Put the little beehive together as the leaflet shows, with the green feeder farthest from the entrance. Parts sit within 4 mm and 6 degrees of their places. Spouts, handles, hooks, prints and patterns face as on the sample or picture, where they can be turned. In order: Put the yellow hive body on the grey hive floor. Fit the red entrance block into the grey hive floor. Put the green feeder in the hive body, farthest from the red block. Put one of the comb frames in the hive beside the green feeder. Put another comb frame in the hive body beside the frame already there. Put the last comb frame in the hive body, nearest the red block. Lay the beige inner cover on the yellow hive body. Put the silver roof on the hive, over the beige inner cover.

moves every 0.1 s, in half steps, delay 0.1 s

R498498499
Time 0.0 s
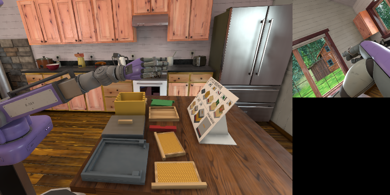C522 R512523394594510532533457416093t515490622i521603619m504605623r487605619l472601598e432540401

R498494499
R498482499e500484500
R498466499e500468500
R498450499e500452500
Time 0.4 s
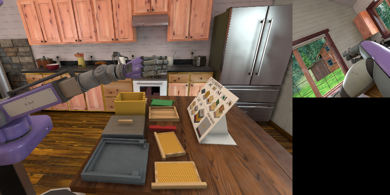C522 R512520394594510532533457416093t515490622i521603619m504605623r487605619l472601598e432539401

R497446498e500448500
R498448496e500450500
R499452497e499452497
R498454499e500456500
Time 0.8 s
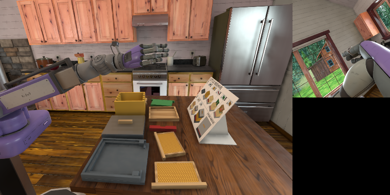C522 R512510394594510532533457416093t515490622i521603619m504605623r487605619l472601598e432529401

R498458499e500460500
R498458499e500460500
R498460499e500462500
R498472499e500472500
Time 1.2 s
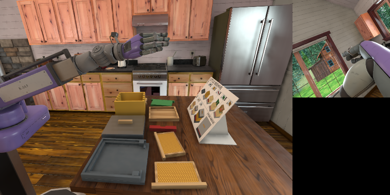C522 R512502394594510532533457416093t515490622i521603619m504605623r487605619l472601598e432521401

hold
hold
hold
hold
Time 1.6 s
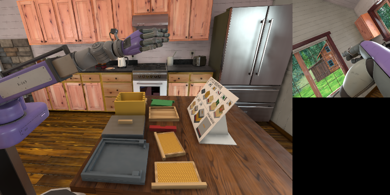C522 R512499394594510532533457416093t515490622i521603619m504605623r487605619l472601598e432517401

hold
B499501500
B496507500
B490517500
B484528500
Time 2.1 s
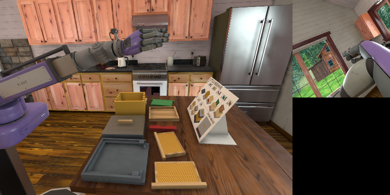C522 R512500394594510532533457416093t515490622i521603619m504605623r487605619l472601598e431517402

B479536500
B474543500
B472548500
B470551500
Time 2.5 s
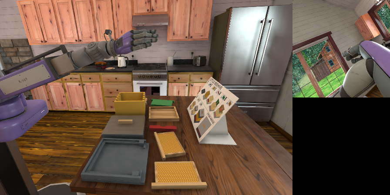C522 R502499408594510532533457416093t515490622i521603619m504605623r487605619l472601598e421517416

B470551500
B471549500
R498498496 B473546500
B477539500
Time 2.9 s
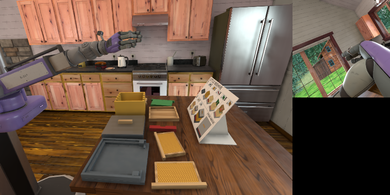C522 R487499429594510532533457416093t515490622i521603619m504605623r487605619l472601598e407517436

B481532500
B487522500
B493512500
hold
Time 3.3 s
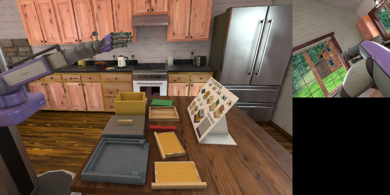C522 R477499442594510531533457416093t515490622i521603619m504605623r487605619l472601598e397517449

hold
hold
hold
hold
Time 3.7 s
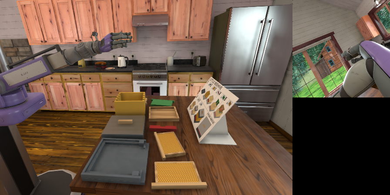C522 R477499442594510532533457416093t515490622i521603619m504605623r487605619l472601598e397517449

hold
hold
R494504506493496508500t500503500i500497501m500497500r500497500l500498501
R492510514486492515500t500507500i500494502m500493500r500493500l500495503
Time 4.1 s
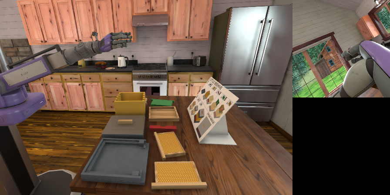C522 R477499443594511532533457416093t515490622i521603619m504605623r487605619l472601598e397517450

R491518518480484518500t500510500i500491503m500490500r500490500l500493504
R490524520475478515500t500511500i500490503m500489500r500489500l500494503
R491532518471474513500t500511500i500489502m500489500r500489500l501493503
R493538515469472512500t500511500i500489501m500489500r500489500l501492503
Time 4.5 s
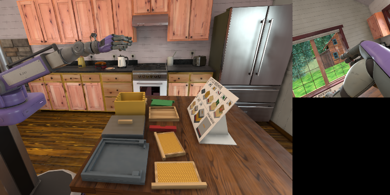C522 R475504447588526540547450428077t515501622i521593622m504594623r488594620l472594602e394516447

R496540514470472507500t500510500i500489501m500488500r500489500l501491503
R496542514471470506500t500508500i500490500m500488500r500489500l500491503
R495546511469470505500t500506500i500489500m500488500r500489500l500491502
R497546510470468503500t500505500i500489500m500489500r500489500l500492502
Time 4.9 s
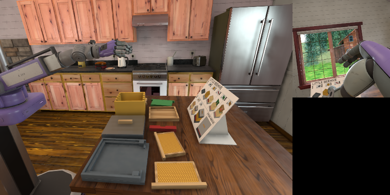C522 R474514450577540549563440450052t515513622i521580623m504580623r488580620l472584606e394519441

R497544510471470501500t500506500i500495500m500495500r500495500l500491502
R498546511471470501500t500507500i500495500m500496500r500495500l500493501
R497546510469470500500t500508500l500497500
R498546511469468500500t500500499i500497500l500498500
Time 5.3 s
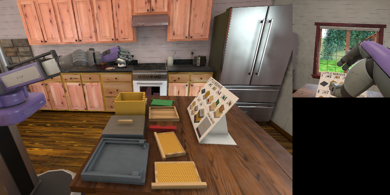C522 R473524453566552554571433477037t515520622i521571623m504572623r488572620l472574608e397524434

R499546509469470500500t501511497i500492499m500495499l500499500
R498546511471470499500t500502500i500501500m500499500
R498548511472470500500t500505500i500498500m500499500
R498546511472468500500t499498501i500504500m500502500
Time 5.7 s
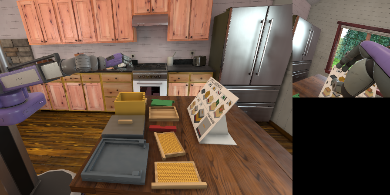C522 R473534455555563555572431507027t516526621i521567623m504568623r488570620l472573608e402527429

R498546511472468500500i500502500
R498546511471468499500
R497546512472470497500
R497544512473470498500
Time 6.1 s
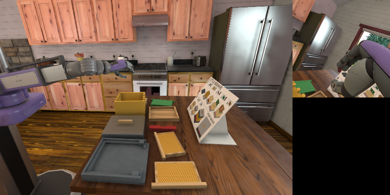C522 R472544457544573552566435536030t515525622i521570623m504570623r488570620l472573608e409530425

R496544514473468498500
R497546512473468498500
R497546512473468498500
R497546512474468496500
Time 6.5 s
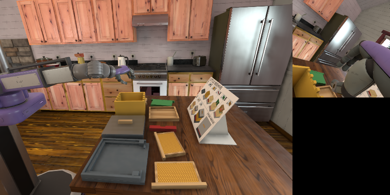C522 R472554460535582546554442561030t515525622i521570623m504570623r488570620l472573608e417533423

R497546512474468496500
R497546512474468496500
R497544512474468496500
R496546514474466496500
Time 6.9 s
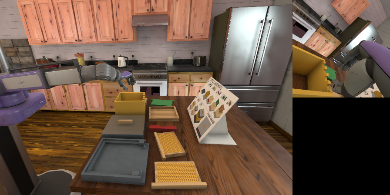C522 R471564462528588538537454581030t515525622i521570623m504570623r488570620l472573608e425535424

R496546514474466496500
R495546511474468496500
R498544508476468497500
R498540508478470498500
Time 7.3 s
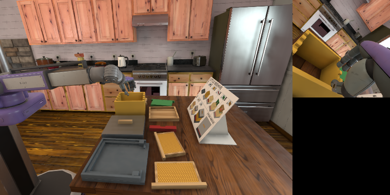C522 R471574465523593527515469594030t515525622i521570623m504570623r488570620l472573608e433537428

R499534506480474498500
R498524503486482496500
R497512501492490498500
hold
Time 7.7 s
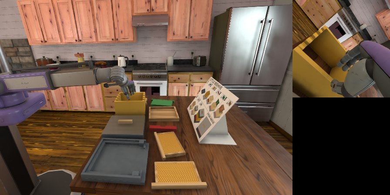C522 R471581466521596519499480598030t515525622i521570623m504570623r488570620l472573608e439539432

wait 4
R497496498
hold
hold
hold
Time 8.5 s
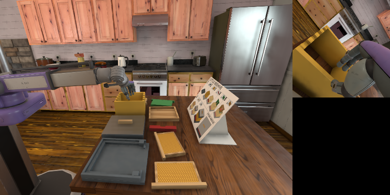C522 R470581465521596519498481598030t515525622i521570623m504570623r488570620l472573608e439539432

R492520505
R489542507
R490562505499500502500
R493568500
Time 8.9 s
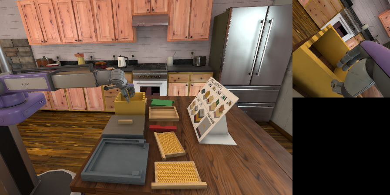C522 R469587467521596519498481598030t515525622i521570623m504570623r488570620l472573608e438543433

R496564500
R498554499t500501500m500499500r500497500l500497500
R498538499t500505500i500496500m500496500r500494500l500494500
R498524499r500494500l500494500
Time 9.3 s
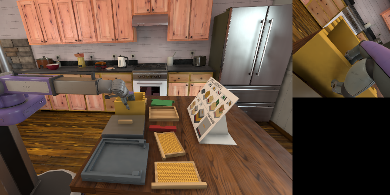C522 R469600467520596519498481598030t515525622i521570623m504570623r488569620l472571608e438554433

Ri500496500m500496500r500494500l500494500
R498502499t500504500i500496500m500496500r500494500l500495500
Ri500496500m500496500r500494500l500496500
Rt500504500i500496499m500496500r500494500l500496500
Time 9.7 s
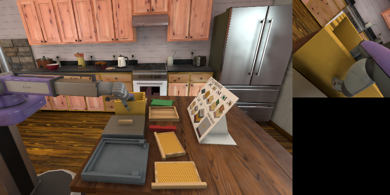C522 R469602467520596518498482598019t515531622i521565623m504564623r488561620l472564608e438557433

Rt500504500i500495499m500496500r500494500l500496500
Rt500499500m500496500r500494500l500496500
Ri500499500m500496500r500499499l500501500
Rm500496500
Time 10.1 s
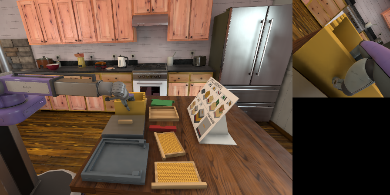C522 R469602467520596518498482598014t515531622i521560622m504559623r487556620l472560608e438557433

Rm500496500
Ri500499500m500496500
Rm500495500
Rm500501500
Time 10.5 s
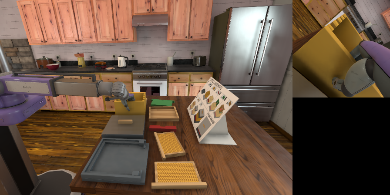C522 R469602467520596518498482598013t515530622i521560622m504556623r487557619l472562608e438557433

Ri500497500
Ri500496499
Ri500495499
Ri500499500
Rt501510498i500497499m500497499
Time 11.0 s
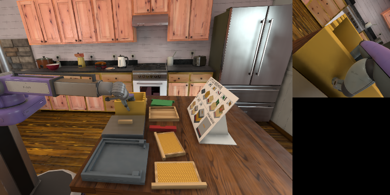C522 R469602467520596518498482598012t515530622i521556621m504557623r487557619l472562608e438557433

Rt502517494i499493498m500495498r500499500
Rt502523491i499490496m500494497r500498499l501499500
Ri499489496r500497499
Rt502520492i499488496m501493497
Rl500499500
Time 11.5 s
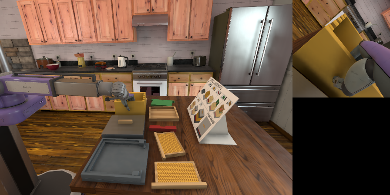C522 R469602467520596518498482598008t515533621i521556621m504556623r487557619l473562608e438557433

Rr501497499l500499500
Ri500489496
R498494499
R497478498504500500500
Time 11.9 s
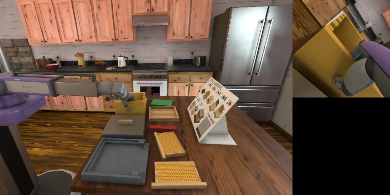C522 R469602467520596518498482598008t515533622i520556621m505555623r488556619l473561608e438557434

R497458498507500500500t502521492l500498500
R497442498
R497440498505500499500
R498460499
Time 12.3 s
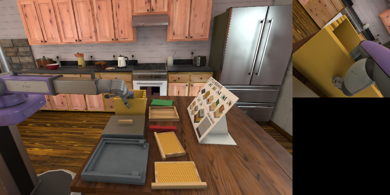C522 R469595467520596520498480598008t515533622i521556621m505555623r488556619l472560608e438552433

R498482499l500498500
hold
hold
R492474479500508500500
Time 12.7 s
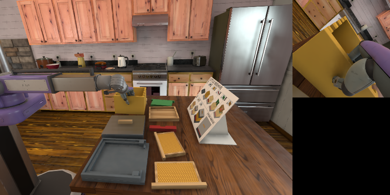C522 R469591467520595522498478598008t515533622i521556621m505555622r488555619l472559608e438548432

R485452458499518502500
R477436434498528503500
R474436423496536502500r500499500l501499500
R471448417496540502500
